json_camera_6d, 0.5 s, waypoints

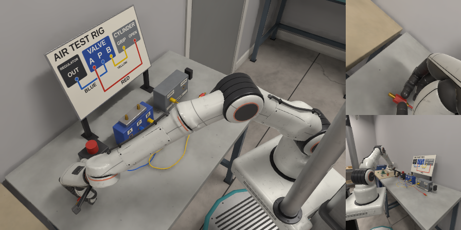R -319 292 1008, 0 68 73, -87 -37 34, 0, tips 25 49 154, 26 79 156, 9 62 100, -14 58 90, -30 56 81. Base. Camera 957, 0 -68 -74
{"arm": {"position": [-0.319, 0.292, 1.008], "rotation": [-0.496, 0.638, -0.589, -0.868, -0.365, 0.336], "gripper": 0.000, "thumb": [0.025, 0.049, 0.154], "index": [0.026, 0.079, 0.156], "middle": [0.009, 0.062, 0.100], "ring": [-0.014, 0.058, 0.090], "little": [-0.030, 0.056, 0.081]}, "base": [0.000, 0.000, 0.000]}

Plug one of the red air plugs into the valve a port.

{"arm": {"position": [-0.319, 0.280, 0.996], "rotation": [-0.497, 0.645, -0.581, -0.868, -0.364, 0.339], "gripper": 0.000, "thumb": [0.026, 0.058, 0.151], "index": [0.027, 0.071, 0.153], "middle": [0.009, 0.062, 0.098], "ring": [-0.014, 0.059, 0.087], "little": [-0.030, 0.057, 0.079]}, "base": [0.000, 0.000, 0.000]}
